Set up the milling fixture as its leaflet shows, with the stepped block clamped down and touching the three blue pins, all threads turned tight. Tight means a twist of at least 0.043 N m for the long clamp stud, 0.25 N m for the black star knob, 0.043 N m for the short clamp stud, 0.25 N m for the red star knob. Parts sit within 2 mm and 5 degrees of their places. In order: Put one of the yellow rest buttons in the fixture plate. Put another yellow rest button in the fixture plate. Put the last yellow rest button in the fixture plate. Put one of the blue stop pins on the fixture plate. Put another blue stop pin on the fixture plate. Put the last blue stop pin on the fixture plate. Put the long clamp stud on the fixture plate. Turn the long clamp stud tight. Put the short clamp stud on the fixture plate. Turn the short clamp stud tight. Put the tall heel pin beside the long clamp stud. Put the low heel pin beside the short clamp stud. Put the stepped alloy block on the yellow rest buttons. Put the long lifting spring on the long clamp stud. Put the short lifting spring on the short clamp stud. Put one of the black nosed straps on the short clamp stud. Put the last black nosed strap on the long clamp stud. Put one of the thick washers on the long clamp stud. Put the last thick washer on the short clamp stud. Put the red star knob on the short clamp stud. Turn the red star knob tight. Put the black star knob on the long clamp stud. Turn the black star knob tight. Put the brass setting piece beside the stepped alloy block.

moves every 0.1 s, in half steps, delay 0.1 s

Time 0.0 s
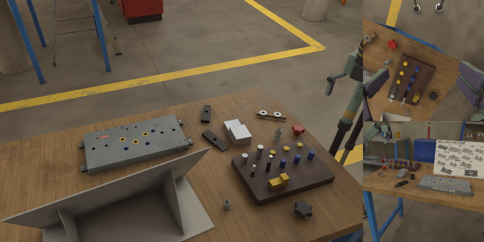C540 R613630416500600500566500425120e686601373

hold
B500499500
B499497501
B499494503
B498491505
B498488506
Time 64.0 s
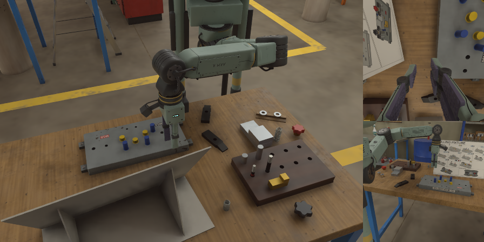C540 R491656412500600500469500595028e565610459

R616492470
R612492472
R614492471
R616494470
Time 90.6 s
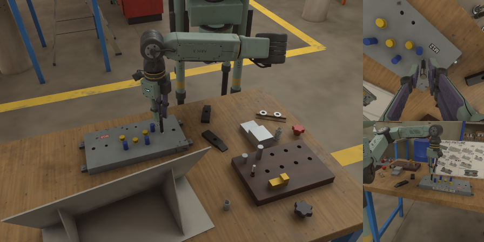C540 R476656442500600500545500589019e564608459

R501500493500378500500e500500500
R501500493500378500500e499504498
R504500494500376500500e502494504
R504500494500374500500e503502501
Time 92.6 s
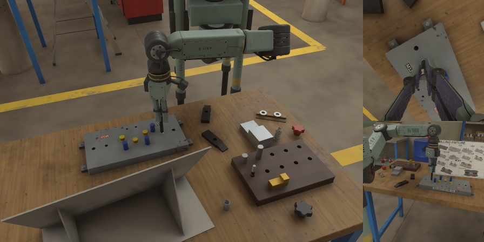C540 R479656441500600500483500401011e567604463

R499500498500534500500e500520489
R498500496500568500500
R496500495500598500500
R496500495500616500500
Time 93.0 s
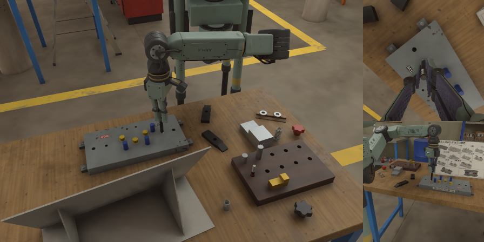C540 R479656440500600500461500408010e566607461

R494500496500624500500e490552474
R495500498500622500500
R493500499501624502500e491520489
R494500501501626502500
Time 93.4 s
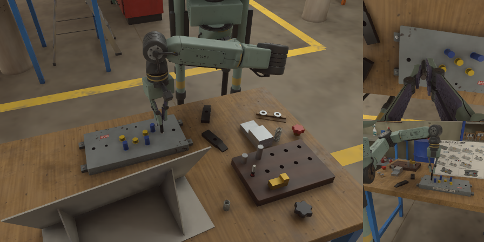C540 R478656439500600500406500467010e564616456

R495500502500626500500e496496500
R495500504500626500500e495500498
R495500504500624500500e496490502
R496500506502624499500
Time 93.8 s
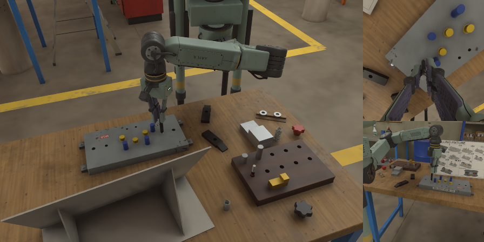C540 R477656440500600499415500553010e563617455

R499500507502622499500e498496501
R499500507500624500500e500502500
R501500508500626500500e504492505
R503500507500624500500e502504499
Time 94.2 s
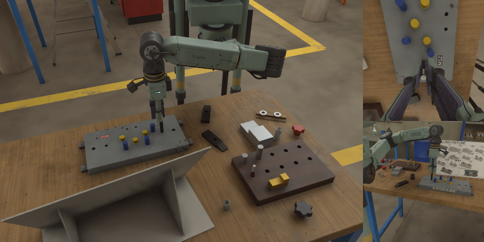C540 R476656441500600500487500599010e563617455

R505500506500624500500e503496503
R507500506500622500500e502506499
R506500504499622498500e506496504
R508500503499624498500e503498503
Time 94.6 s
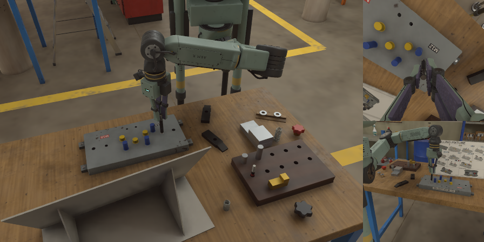C540 R476657442499600500568501574010e564617455

R509500500500626500500e507494506
R508500499502624499500e507504501
R508500499500624500500e505500502
R507500497499622498500e506494504
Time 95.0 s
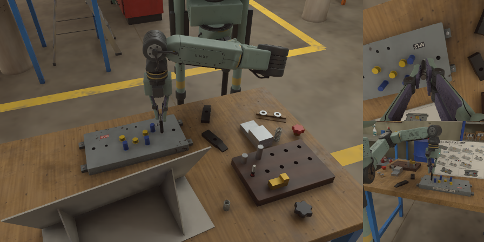C540 R478657443500600500600500493010e565617456

R506500495500626500500e503498503
R506500493500620500500e499518494
R504500494500602500500
R502500495498576501500
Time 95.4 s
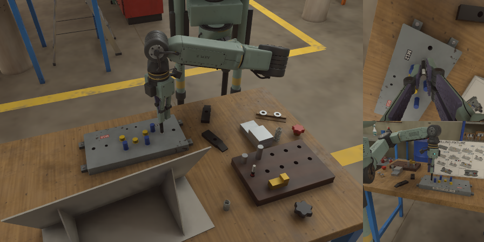C540 R479657442500600500560500420010e565618456

R501500497498544501500
hold
hold
hold
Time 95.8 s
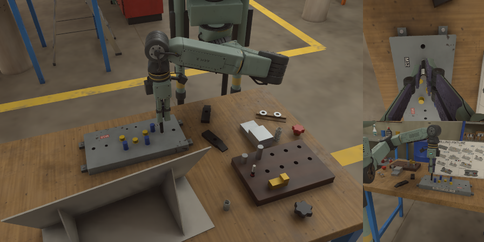C540 R479657441500600500527500404010e565622454

R500500500500500500510
R500500500500500500508
hold
hold
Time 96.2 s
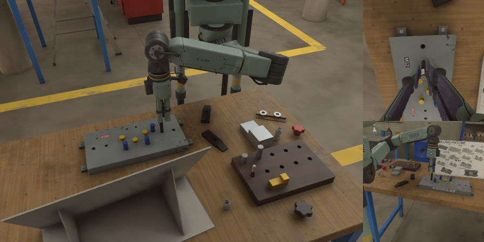C540 R479657441500600500527500404018e565622454

hold
hold
R500500500500482500500
R499498503500450500500
R497498503500418500500
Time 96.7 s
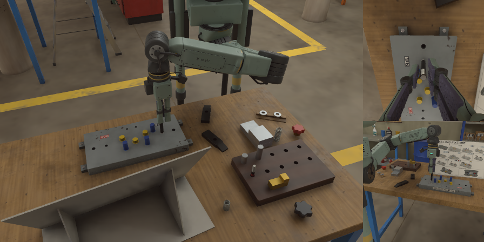C540 R479657441500600500536500407019e565621455

R496500506500394500500
R495500504500380500500
R495500504500380500500e502448523
R494498501500378500500
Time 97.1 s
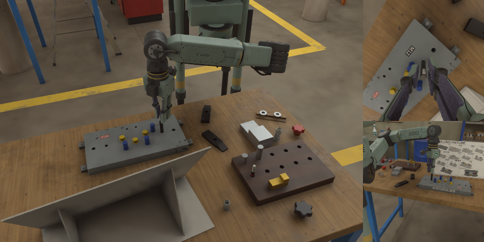C540 R478657442500600500590500456019e566614457

R494500501500376500500e497478508
R493498499501378502500e496502495
R493502499501380502500e496504495
R494500496500378500500e494504496
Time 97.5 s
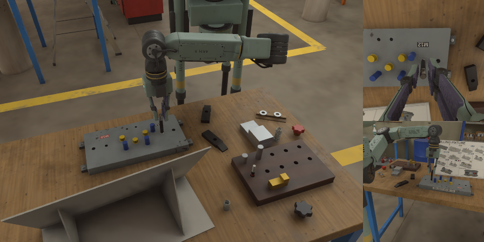C540 R477656442500600500592500540018e565608459

R496500495500378500500e496498500
R496500495500380500500e496506495
R498500495500378500500e496494502
R499500494500378500500e497500499
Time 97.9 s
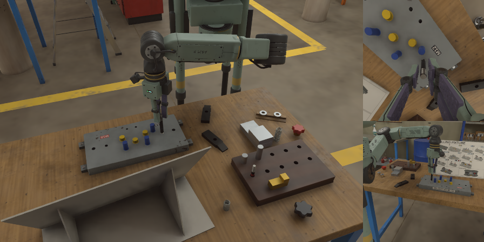C540 R476656442500600500530500595018e564608459

R501500493500376500500e500500500
R501500493500380500500e499504498
R502500495500380500500e501496502
R505500496500378500500e503498503
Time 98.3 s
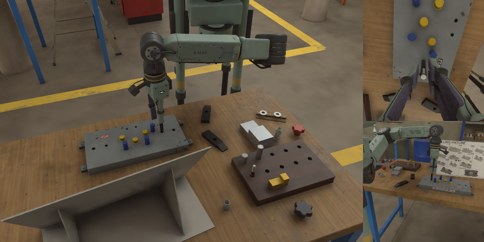C540 R476657440500600500447500585018e564608459

R506500495500376500500e504504500
R507500497500376500500e505500502
R505500498499378498500e504504498
R507500501499380498500e504494505
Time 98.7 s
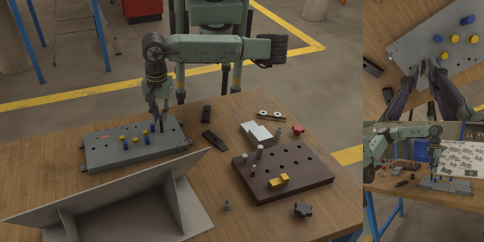C540 R477656439500600500401500513018e565608459

R505500502500380500500e505502502
R505498502500390500500e507494506
R503500503500410500500e504504500
R503500501500442500482e502514495
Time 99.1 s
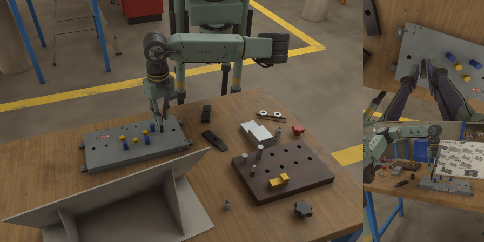C540 R479656440500600500422500438018e566608460

R501500502500472500500
R500500500
hold
hold
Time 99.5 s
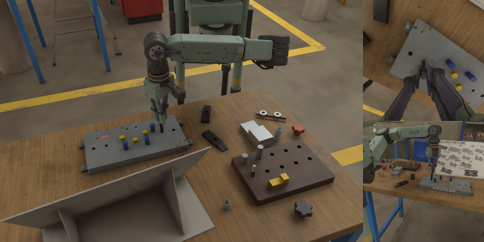C540 R479656440500600500435500424011e566610459

hold
R500500500500518500500
R497500499500552500500
R497500497500586500500
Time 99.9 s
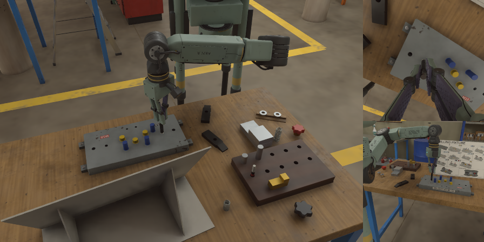C540 R479656440500600500429500430010e566610459

R495500498500610500500e488546477
R493500499500618500500e492526486
R494500501500624500500e491516491
R495500502500624500500e496496500
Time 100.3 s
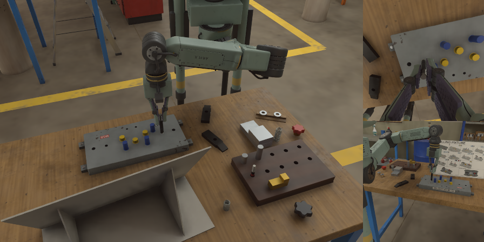C540 R477656439500600500400500499010e564616456

R495500502502626499500e495500498
R495500504502626499500e496492502
R496500506502626499500e497504497
R497500508500626500500e500498500
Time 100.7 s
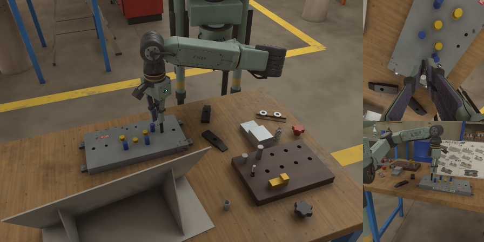C540 R476657440500600500437500577010e563616455

R499500507500626500500e499504498
R501500506500628500500e503496503
R501500506502626499500e502506499
R503500507502626499500e503496503
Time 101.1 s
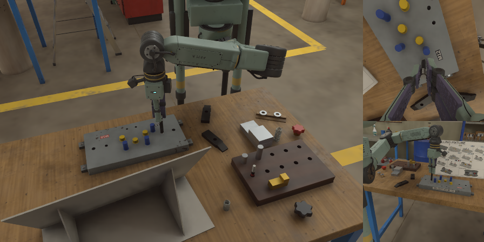C540 R476657441500600500519500598011e563616455

R505500506500626500500e504508498
R506500504500624500500e508498503
R506502504500626500500e505502502
R507502501500626500500e507494506
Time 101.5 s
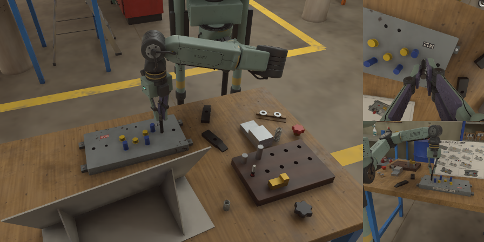C540 R477657442500600500589500547011e564617455

R507502501500626500500e504506500
R508500499502626499500e505500502
R506500499501626497500e501508497
R505500498499612498500e503496503
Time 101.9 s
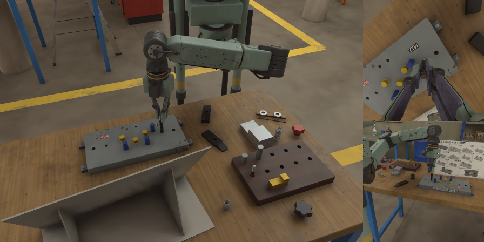C540 R478657442500600500592500460011e565617456

R505500496500594500500e503498503
R503500497500570500500
R503500497500554500500
R501500497500542500500
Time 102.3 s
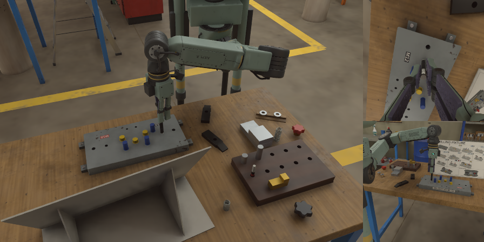C540 R479657442500600500552500415011e565617456

R501500497500536500500
R501500497500526500500
R502500499500520500500
R502500499500512500500
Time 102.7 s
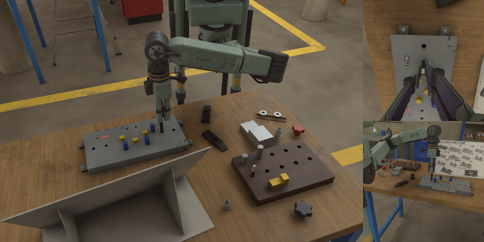C540 R479657441500600500532500405011e565620455

R500500500500506500500
hold
hold
R500500500500500500513
hold
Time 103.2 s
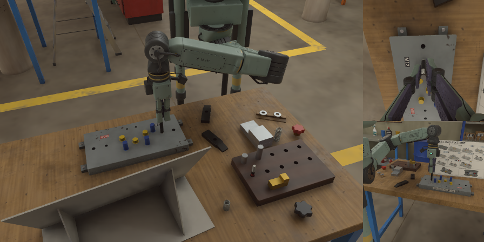C540 R479657441500600500528500404010e565621455

hold
hold
hold
hold
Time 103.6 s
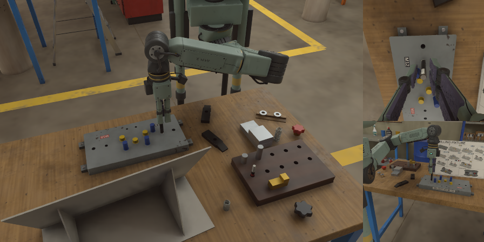C540 R479657441500600500528500404024e565621455

R500488500
R500466500
R512452492500484500500
R530452478499458498500
R549470463500436500500
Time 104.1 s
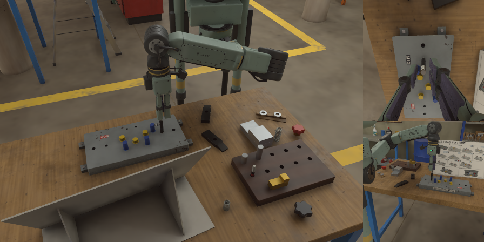C540 R480651441500600500531500405024e565618455

R558490454500420500500
R562506453500414500503
R562510453499414498500e543480533
R564510452500412500500
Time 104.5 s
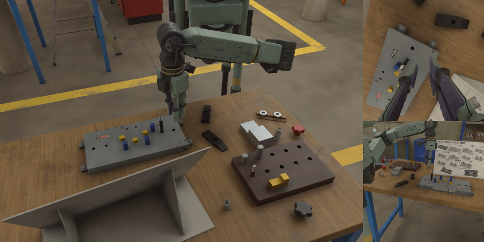C540 R491648433500600500575500434025e572614461

R564510452500412500500
R564512452500410500500
R564512452499410498500
R562510453497414499500
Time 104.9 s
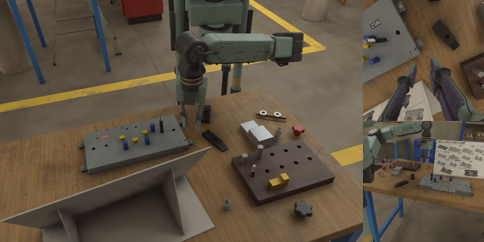C540 R504650423500600501600500491027e580611467

R564508452497412499500
R562510453500412500500
R562510453500412500500
R564510452499412498500e507484516
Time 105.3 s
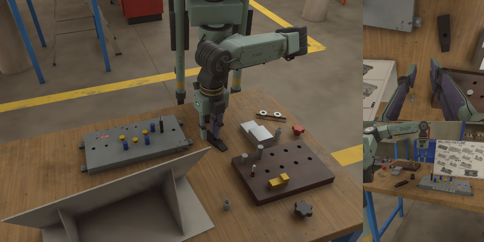C540 R517652413500600500586500552027e584608472

R564510452499412498500e506486513
R564510452498412501500e509512500
R564510452498412501500e509520496
R563512454499414498500
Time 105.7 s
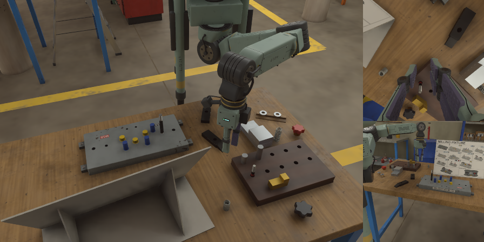C540 R530654403500600500539500592027e585607473

R558510454499418498500
R548508461499430498500
R538506472499448498500
R519504485497470499500
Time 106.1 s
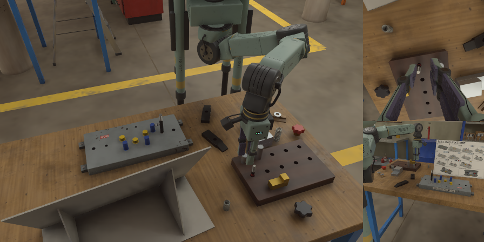C540 R543656394500600501481499598027e585609472

R508500494
R502500499
R500500500500500500500
hold
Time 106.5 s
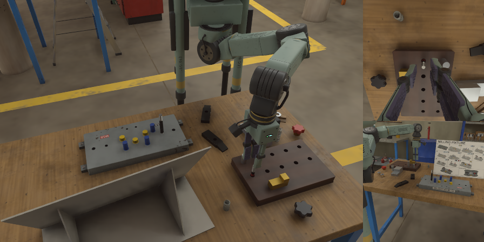C540 R546657392500600500468500595027e585609473

hold
R498520501
R498540501
R500550500
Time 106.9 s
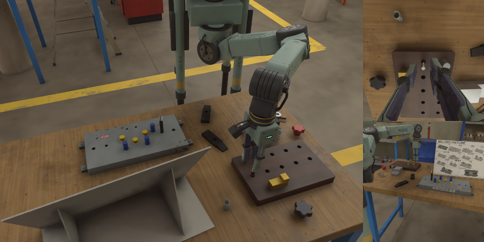C540 R545659392500600500468500595027e585609472

R502540499
R500524500
hold
hold
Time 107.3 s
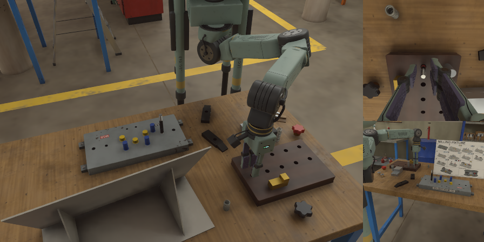C540 R545666392500600500468500595027e587613472

R500500500500500500473
hold
hold
hold
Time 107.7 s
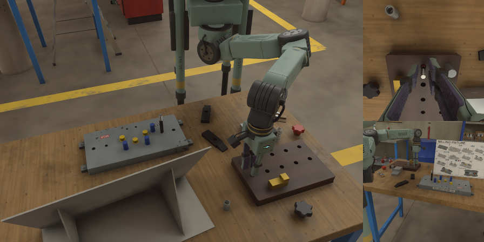C540 R545666392500600500468500595016e587613472

hold
hold
hold
hold
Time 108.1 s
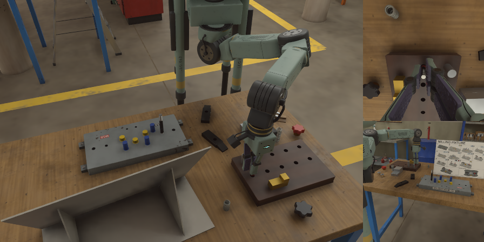C540 R545666392500600500468500595008e587613472

hold
hold
R500476500
R496454502500498500500
R471438509500482500500
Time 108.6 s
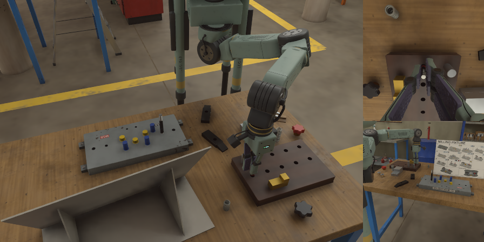C540 R545665392500600500468500595008e587612472

R442440517500462500500
R413458526502440499500e470480487
R398482532500428500500e471494480
R388496534500424500500e470508472
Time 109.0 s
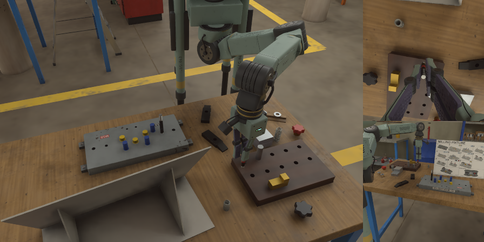C540 R535653395500600500446500584008e582606471

R390494534500424500500e464502472
R388494534501422502500e458504469
R388494534501422502500e451494474
R389494536501422502500e448498471
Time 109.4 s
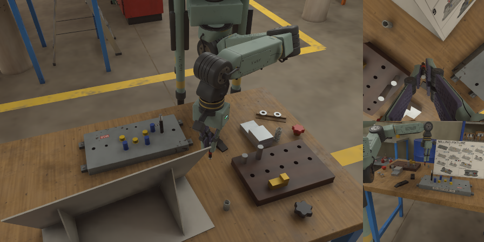C540 R512652402500600500410500544008e574607466

R391494535500422500500e443500471
R390494534500424500500e438496473
R388494534500422500500e431500472
R388494534500422500500e426496476
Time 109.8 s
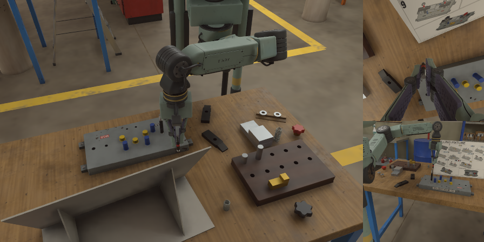C540 R489651409500600500400500490008e562606459

R388496534500420500500e421502476
R390494534498422501500e419502479
R389494536499422503500e416494487
R390496534499422503500e414490494
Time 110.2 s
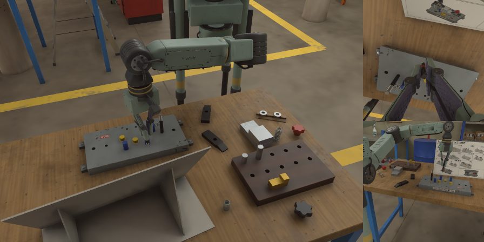C540 R466650416501600500421501439008e546606454

R390500534500422500500e409506492
R398520532500428500500e415518490
R410538529500438500500e428518495
R435538520498454501500
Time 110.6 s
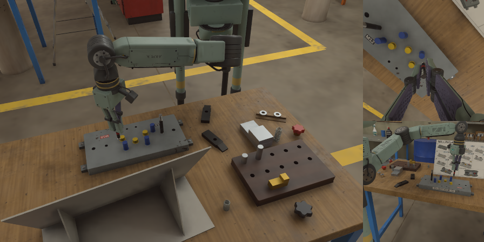C540 R444651423501600501463501407008e527606453

R459528512499470503500
R481516506499484503500
hold
hold
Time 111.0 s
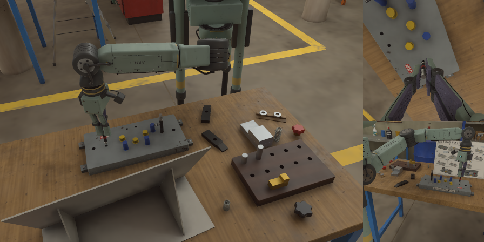C540 R434657426500600500487500401008e519608452

hold
R499508498
R499516498
R500518500
